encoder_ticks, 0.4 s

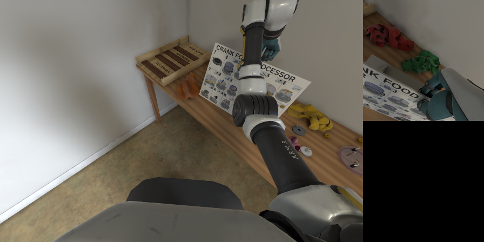R joints 65 0 62 -17 -109 36, 625 -273 328, -17 17 -97, 70 -68 -24, 0, tips 13 38 124, 23 49 125, 3 51 124, -10 43 55, -22 42 50. Torso joints 456. Base. Head 4 56. Camera 65 1 687, 56 4 -83, 7 -100 0
2786,2051,2750,1858,812,2457,0,13,38,124,23,49,125,3,51,124,-10,43,55,-22,42,50,456,0,0,2048,2094,2681

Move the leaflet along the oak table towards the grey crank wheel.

2751,2041,2734,1840,845,2522,0,18,65,111,19,35,118,5,40,118,-10,42,56,-22,42,51,456,0,0,2048,2094,2681
